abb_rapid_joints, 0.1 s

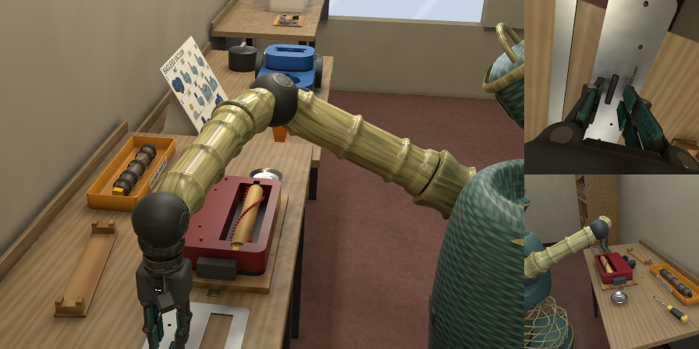R joints 115 8 79 90 115 84 -10, 672 209 5, -1 0 -100, 100 -3 -1, 32. Torso joints 402. Camera 432 1051 744, 9 -89 -44, -99 -11 2
MoveAbsJ [114.7,7.5,79.4,89.6,115.2,83.7,-10.0], vmax, fine, tool0;
g_MoveTo 31.6;
Set_torso [401.7];

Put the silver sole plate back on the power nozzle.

MoveAbsJ [113.9,7.5,78.7,90.3,114.3,82.5,-9.6], vmax, fine, tool0;
